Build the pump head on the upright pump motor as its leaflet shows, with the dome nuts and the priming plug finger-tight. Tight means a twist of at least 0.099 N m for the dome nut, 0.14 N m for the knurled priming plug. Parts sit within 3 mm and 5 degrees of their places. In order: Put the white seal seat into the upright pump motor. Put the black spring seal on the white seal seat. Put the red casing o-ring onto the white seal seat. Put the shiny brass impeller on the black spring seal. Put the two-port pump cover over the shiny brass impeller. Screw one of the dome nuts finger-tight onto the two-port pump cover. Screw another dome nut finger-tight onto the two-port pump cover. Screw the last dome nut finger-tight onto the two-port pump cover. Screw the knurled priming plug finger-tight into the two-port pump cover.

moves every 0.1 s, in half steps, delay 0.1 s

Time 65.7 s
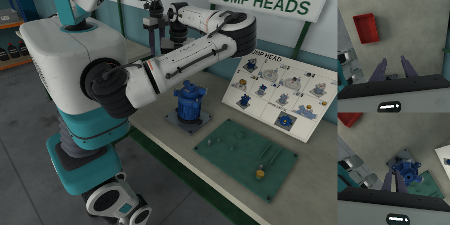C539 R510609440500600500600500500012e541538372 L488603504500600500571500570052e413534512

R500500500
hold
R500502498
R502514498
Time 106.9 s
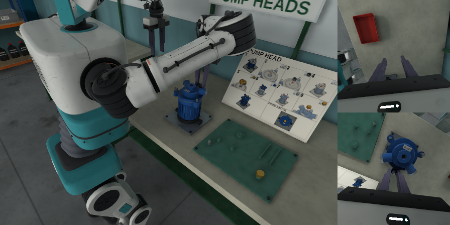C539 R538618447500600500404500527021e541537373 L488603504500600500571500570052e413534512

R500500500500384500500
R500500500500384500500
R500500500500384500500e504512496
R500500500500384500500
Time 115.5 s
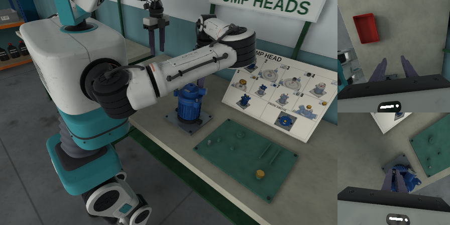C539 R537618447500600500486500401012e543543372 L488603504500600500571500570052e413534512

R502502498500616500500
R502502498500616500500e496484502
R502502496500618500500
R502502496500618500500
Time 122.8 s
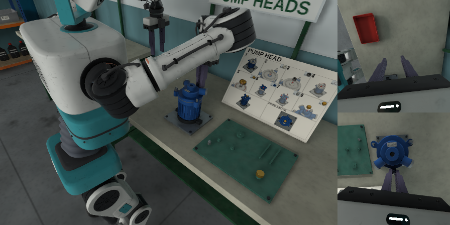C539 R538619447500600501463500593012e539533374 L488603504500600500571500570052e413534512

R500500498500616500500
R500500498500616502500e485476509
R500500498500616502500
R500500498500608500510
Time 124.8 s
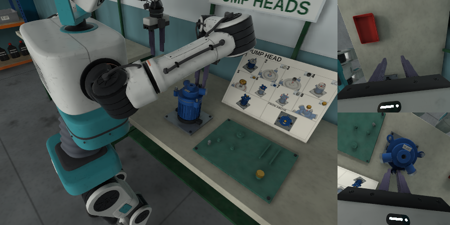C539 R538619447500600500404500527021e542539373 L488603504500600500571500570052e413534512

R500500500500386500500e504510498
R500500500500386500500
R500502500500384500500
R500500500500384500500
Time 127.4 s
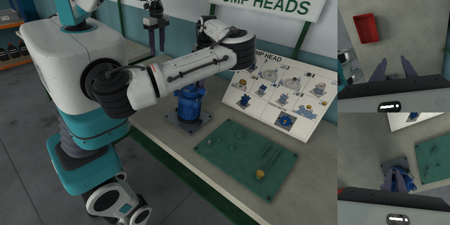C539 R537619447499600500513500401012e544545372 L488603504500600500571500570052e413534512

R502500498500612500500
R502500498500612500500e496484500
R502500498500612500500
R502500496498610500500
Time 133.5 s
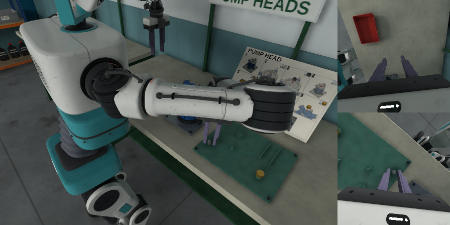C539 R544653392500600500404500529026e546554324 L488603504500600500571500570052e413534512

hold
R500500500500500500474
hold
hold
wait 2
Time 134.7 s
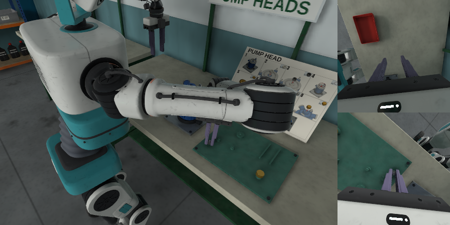C539 R544650393500600500403500525012e546552323 L488603504500600500571500570052e413534512

R491450515500434500500
R493456516498424500500
R493460516498424500500
R491464515500424500500
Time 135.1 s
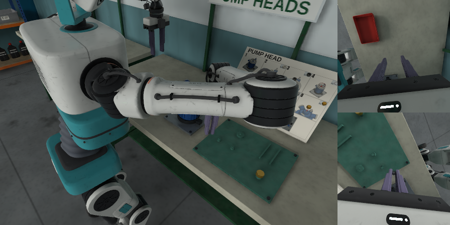C539 R542640396500600500401500484012e545550324 L488603504500600500571500570052e413534512

R491464517500424500500
R493464518500424500500
R493464516498424502500e501482514
R491464517498424502500e501482516
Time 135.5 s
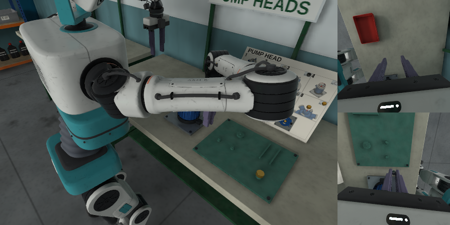C539 R540631400500600500431501428012e546547327 L488603504500600500571500570052e413534512

R493464518500424500500e499482514
R493464518500422500500
R493462516500422500500
R491464515500424500500
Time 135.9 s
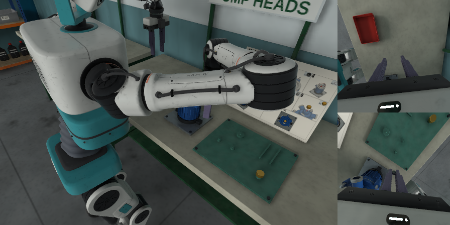C539 R539623404500600500483500402012e546543330 L488603504500600500571500570052e413534512

R491464517500424500500
R491464519500424500500e499482520
R491466519500424500500
R491466519500424500500
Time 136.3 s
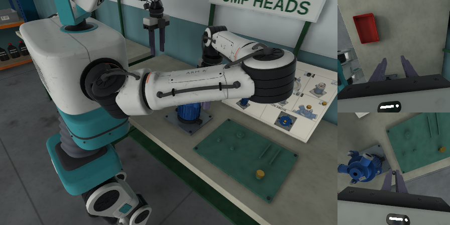C539 R537615408500600500539500408012e546541333 L488603504500600500571500570052e413534512

R490466521500424500500
R490468523500424500500
R486472527500424500500
R484478535500432498500e499486540
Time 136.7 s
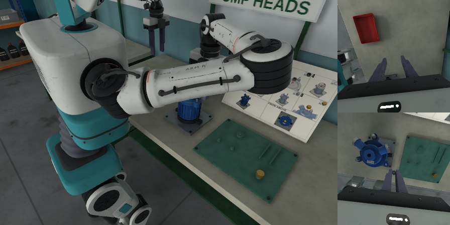C539 R535608412500600500579500438012e546540337 L488603504500600500571500570052e413534512

R481488541500444498500
R486506531500464500500
R491524515
R498520504
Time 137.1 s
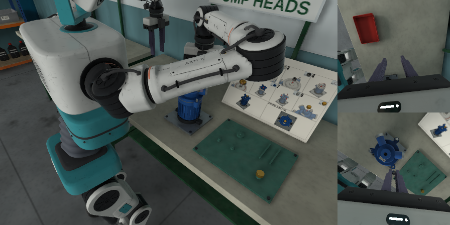C539 R531607419500600500597500477012e546539346 L488603504500600500571500570052e413534512

hold
R500500500500498500500
hold
hold
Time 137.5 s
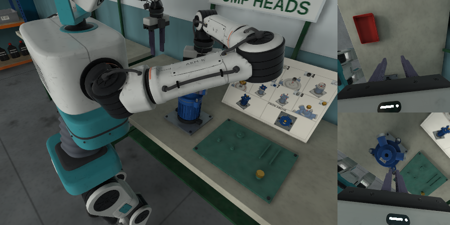C539 R531609420500600500597500477012e546540346 L488603504500600500571500570052e413534512

R500512500
R500522498500502500500
R500528498
R502526500
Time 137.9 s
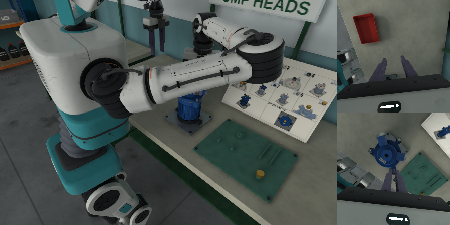C539 R531612419500600500597500477012e547541346 L488603504500600500571500570052e413534512

R502522500
R500518500
R500514500
R500512500
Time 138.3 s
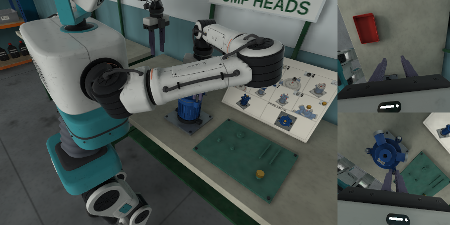C539 R531616419500600500597500477012e547543346 L488603504500600500571500570052e413534512

R500510498
R500506498
hold
hold
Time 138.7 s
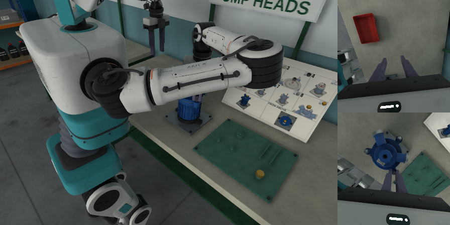C539 R531618420500600500597500477012e548544346 L488603504500600500571500570052e413534512

R500504498500548500500e498492500
R500504498500598500500
R500506498500616500500e496486502
R500504498500616500500
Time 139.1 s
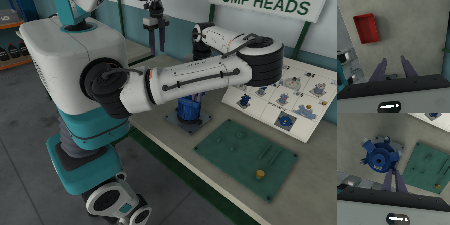C539 R531618420500600501569500428012e547541346 L488603504500600500571500570052e413534512

R500504498500616502500
R500506498500616502500e496486504
R500504498500618502500
R500504498500618500500
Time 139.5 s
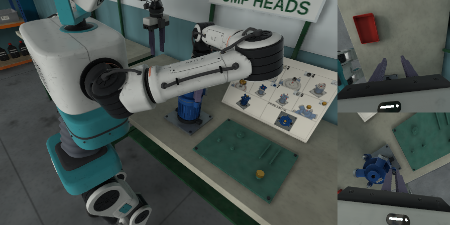C539 R531618420500600500501500400012e546539347 L488602504500600500571500570052e413534512

R500504500500616500500e496486504
R500504500500616502500
R500504500500618500500e494484504
R500504500500618500500
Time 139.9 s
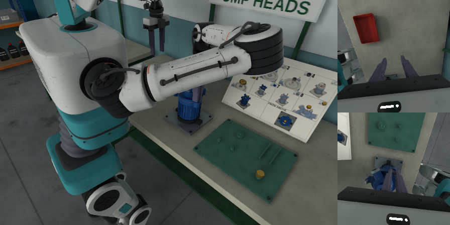C539 R531618419500600500417500444012e545535347 L488603504500600500571500570052e413534512

R500504500500616500500e494482504
R500504500502616500500
R502504500502618500500e492480503
R502504500500618500500
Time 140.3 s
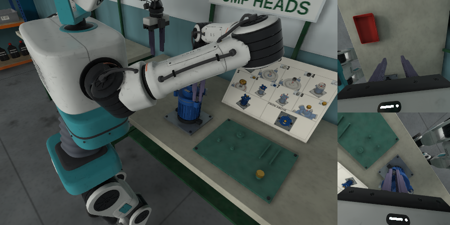C539 R531618419500600500404500527012e544531348 L488603504500600500571500570052e413534512

R502504500500618500500
R502504500500618500500e489478507
R502504500500616500500
R502504500500616500500
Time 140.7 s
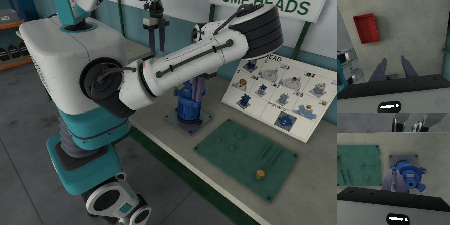C539 R531618420500600500459500591012e542527349 L488603504500600500571500570052e413534512

R502504500500618500500e485476509
R502504500500618500500e494490506
R502504500500616500500
R502504498500608500510
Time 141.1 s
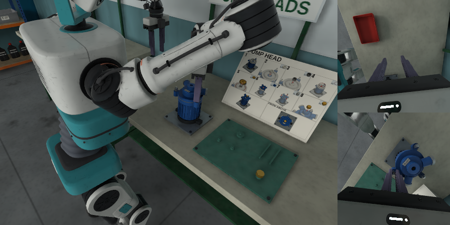C539 R531618420500600500544500590012e540524350 L488603504500600500571500570052e413534512

R502504498500570500509
hold
R502502500500504500500
R500500500500492500500
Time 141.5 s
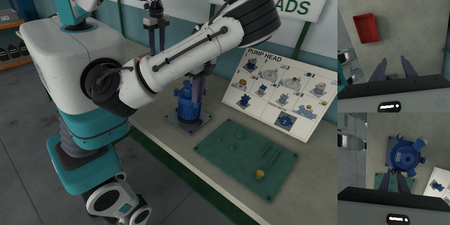C539 R531618419500600500569500572021e539523350 L488603504500600500571500570052e413534512

R500500500500452500500
R500500500500408500500
R500500500500388500500
R500500500500384498500
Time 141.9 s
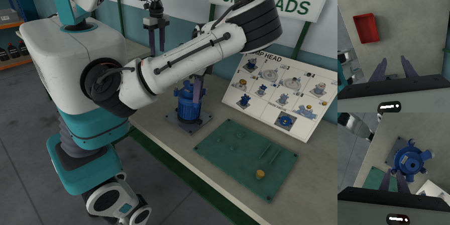C539 R531618419500600500519500598021e541527349 L488603504500600500571500570052e413534512

R500500500500384500500e508518497 L500500500
R500500500500384500500
R500500500500386500500
R500500500500386500500
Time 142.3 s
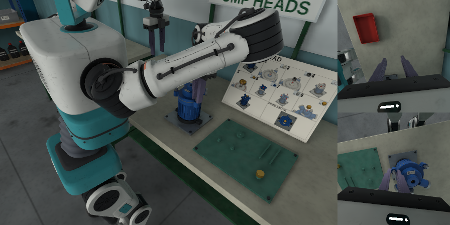C539 R531618419500600500437500578021e543531348 L488603504500600500571500570052e413534512

R500500500500384500500e506516498
R500500502500384498500
R500500500500384498500
R500500500498384500500
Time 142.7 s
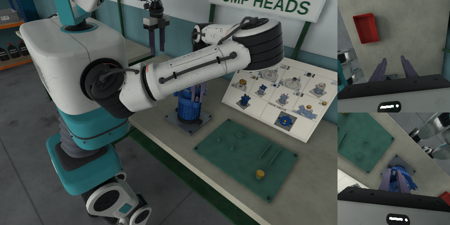C539 R531618420501600500400501501021e545535347 L488603504500600500571500570052e413534512

R500500500498384500500e506514498
R500498500500384500500
R500500500500384500500
R500500500500384500500e504514498
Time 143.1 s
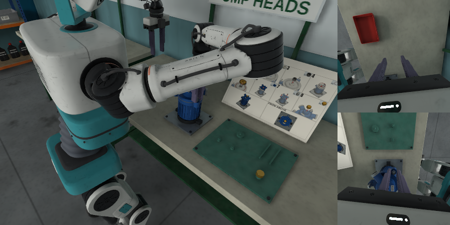C539 R531618419501600500435501424021e546539347 L488603504500600500571500570052e413534512

R500500500498386500500
R500500500498386500500e502506500
R500500500500384500500
R500500500500384500500
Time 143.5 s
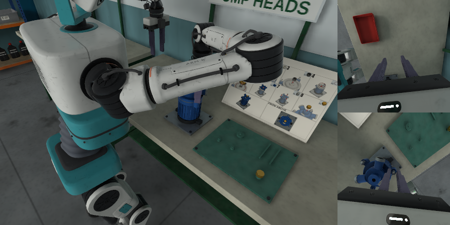C539 R531618420500600500516500401021e547541346 L488603504500600500571500570052e413534512

R500500500498384500500
R500500500498384500500e502506502
R500500500500384500500
R500498500500392500479
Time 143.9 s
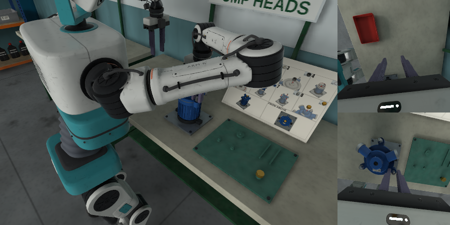C539 R531618420500600500586500449021e548544346 L488603504500600500571500570052e413534512

R500500500500432500500
hold
R500500500
hold
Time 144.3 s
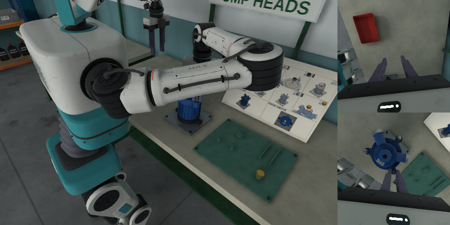C539 R531618420500600500597500477013e548545346 L488603504500600500571500570052e413534512

hold
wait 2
R502500498500548500500
R502500500500596500500e496484504
R502500500500614500500
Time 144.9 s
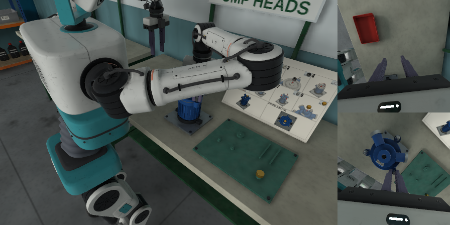C539 R531618420500600500589500454012e548544346 L488603504500600500571500570052e413534512

R502500500500616500500
R502500498500618500500
R502500498500618500500e496486500
R502500500500618500500
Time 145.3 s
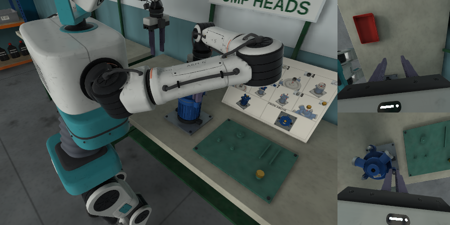C539 R531618420500600500522500402012e547541347 L488603504500600500571500570052e413534512

R502500500500618500500
R502500500500616500500e496484500
R502500500500616500500
R502500500500618500500
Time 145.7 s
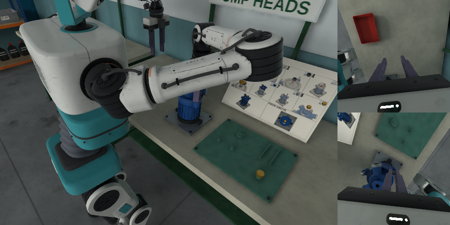C539 R531618420500600500440500420012e546538347 L488602504500600500571500570052e413534512

R502500500500618500500e494482500
R502500500500616500500
R502500500500616498500
R502500500500618498500e494482502
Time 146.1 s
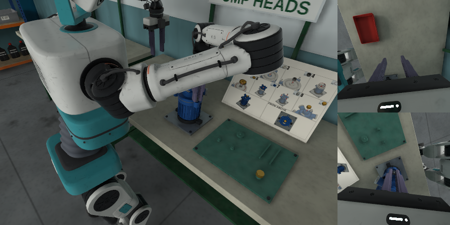C539 R531618420499600500401499484012e545536347 L488603504500600500571500570052e413534512

R502500500500618500500
R502500500500616500500e490476503
R502500500500616498500
R502500500500616498500
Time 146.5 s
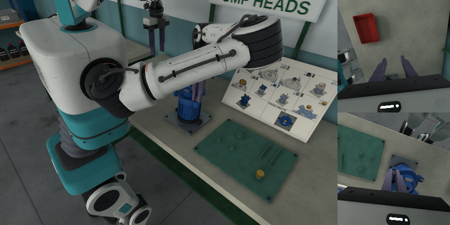C539 R531618420500600500433500574012e543531348 L488603504500600500571500570052e413534512

R502500500500616500500
R502500500500616500500e490476505
R502500500500616500500
R502500500500614500500
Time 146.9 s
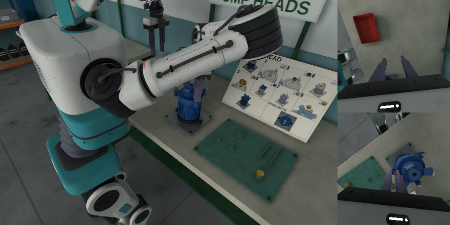C539 R531618420500600500513500599012e541526349 L488602504500600500571500570052e413534512

R502500500500608500510
R502500500500568500509e487480507
hold
hold
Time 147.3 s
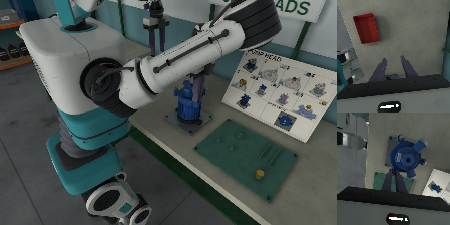C539 R531618420500600500569500572012e539523350 L488603504500600500571500570052e413534512

R502500500500500500500
hold
R498500500500492500500
R498500500500450500500
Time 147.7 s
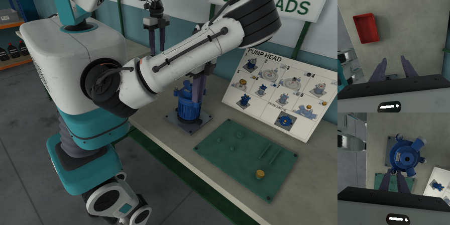C539 R531618420500600500569500573021e539523350 L488603504500600500571500570052e413534512

R500500498498408500500
R500500500500388500500
R500500500500384500500
R500500500500384498500e508518495
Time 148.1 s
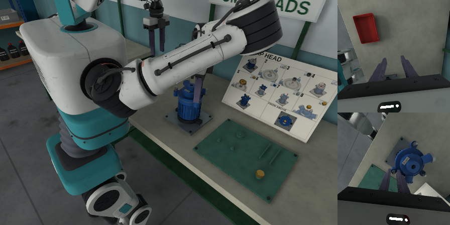C539 R531618420500600500508500600021e542528349 L488603504500600500571500570052e413534512

R500500500500384498500
R498502500500384500500
R500500500500384500500e508518497
R500500500500384500500
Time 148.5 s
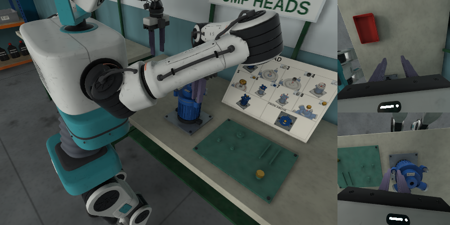C539 R531618420500600500437500577021e543532348 L488603504500600500571500570052e413534512

R500500500500384500500
R500502500498386500500e506516498
R500500500500386500500
R500500500500384500500
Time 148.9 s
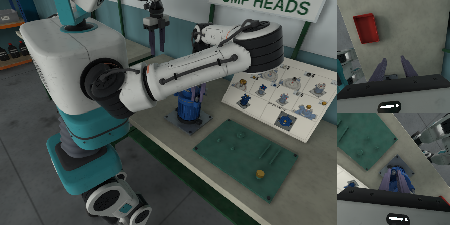C539 R531618420500600500400500491021e545536347 L488603504500600500571500570052e413534512

R500500500500384500500e504512498
R500500500498384500500
R500500500498384500500
R500500500500384500500
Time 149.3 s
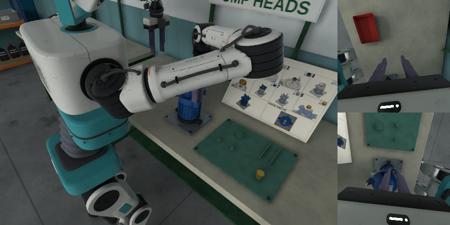C539 R531618419500600500443500418021e546540347 L488603504500600500571500570052e413534512

R500500500500384500500e504512496
R500500500500384500500
R500500500500384500500e502508500
R500500500500386500500
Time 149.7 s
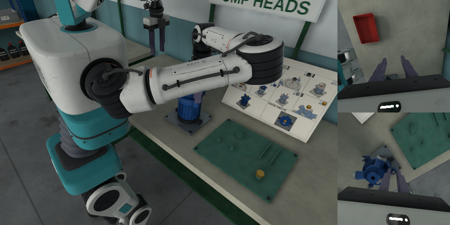C539 R531618420500600500527500404021e547542346 L488603504500600500571500570052e413534512

R500500500500386500500
R500500500498384500500e502508504
R500500500498392498479
R500500500500432498500
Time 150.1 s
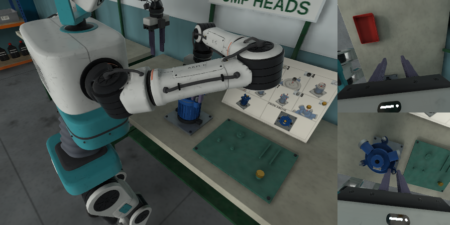C539 R531618419500600500591500458021e548544347 L488603504500600500571500570052e413534512

R500500500500476500500
hold
R502500500
hold
